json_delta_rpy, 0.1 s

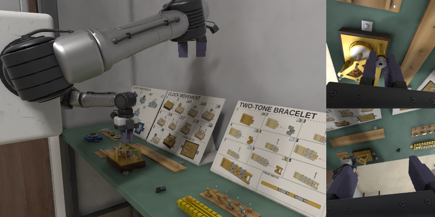R 606 22 452, 0 0 -100, 0 -100 0, 94. L 433 257 90, 0 0 -100, 100 -1 0, 18. Base. Camera -39 -776 424, 53 83 -17, 84 -54 -2

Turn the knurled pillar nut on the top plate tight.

{"left": {"rotation": {"roll": 0.0, "pitch": 0.0, "yaw": -12.6}, "grip": 0.00}}
